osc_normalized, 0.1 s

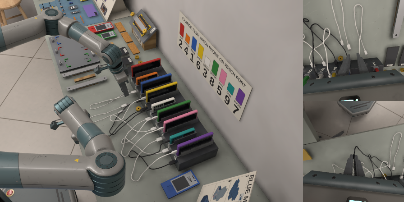R 475 -115 102, 25 -9 -97, 33 94 0, 7. L 695 141 85, 16 1 -99, -4 100 0, 26. Base. Camera 435 -801 1122, 26 60 -75, 92 -40 0

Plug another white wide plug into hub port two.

[0.000, 0.000, 0.000, 0.000, 0.000, 0.000, 1.00, -0.001, -0.012, -0.029, 0.003, 0.013, -0.004, 0.60, 0.000, 0.000, 0.000]
